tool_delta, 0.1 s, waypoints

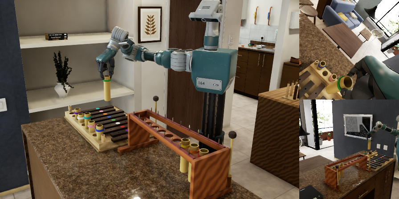R -211 348 1394, 0 100 0, -70 -1 -71, 16, tips 15 25 124, 15 67 125, 7 45 63, -10 42 56, -22 42 51. Base. Camera 663, 0 32 95, 100 -1 0

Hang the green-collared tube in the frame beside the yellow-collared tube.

R538504488501501501485t501512497i502488497m500500500r500500501l501499501 B500500500
